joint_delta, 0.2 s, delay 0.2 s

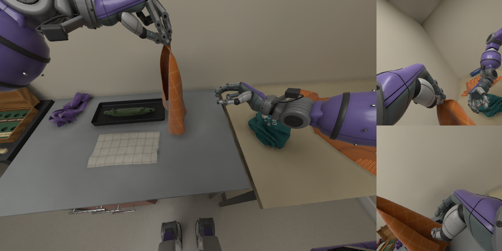R joints 111 76 -120 118 68 16 85, 468 -147 1036, 8 96 -26, 100 -8 0, 26, tips 15 26 124, 23 68 125, 6 67 125, -10 40 66. L joints 92 48 -52 105 118 -44 -33, 494 19 1211, 16 -64 -75, -19 73 -66, 0, tips 11 -41 124, 21 -45 124, 6 -51 127, -10 -43 55. Torso joints 463. Base. Head -5 55. Camera 143 -6 1340, 57 -5 -82, -9 -100 0

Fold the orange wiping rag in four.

R498497506500511496492501t500500500i500500500m500500500r500500501 L488435544389601354364500t508470487i498511495m499517490r500501501
